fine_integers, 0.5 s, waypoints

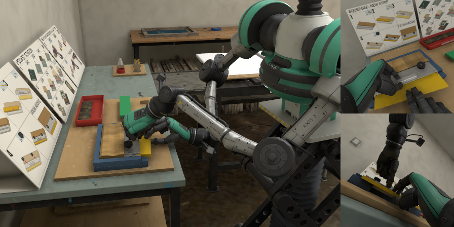R 451 -153 41, 94 -11 -33, 32 -10 94, 7, tips 15 35 124, 24 57 126, 7 58 125, -10 43 57, -22 42 51. L 499 -134 65, -2 -42 -91, -99 10 -2, 1, tips 15 -35 124, 16 -57 126, 7 -45 63, -10 -43 56, -22 -42 51. Base. Camera 623 833 559, -22 -89 -40, -97 25 -1
45135,-15340,4114,15715,13093,9930,668,1452,3546,12398,2364,5660,12579,665,5769,12503,-987,4304,5651,-2169,4184,5132,49948,-13424,6546,18744,-20849,4312,53,1526,-3529,12436,1585,-5686,12595,651,-4477,6288,-998,-4260,5581,-2211,-4221,5078,0,0,0

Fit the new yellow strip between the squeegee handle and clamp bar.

45911,-15474,3788,15754,13184,9865,0,1468,4115,12220,2254,5074,12385,631,5279,12318,-995,4334,5624,-2132,4190,5123,50014,-13416,6618,18737,-20843,4313,0,1733,-5041,11924,1896,-4202,12098,646,-4476,6335,-1007,-4268,5620,-2174,-4228,5073,3,8,4
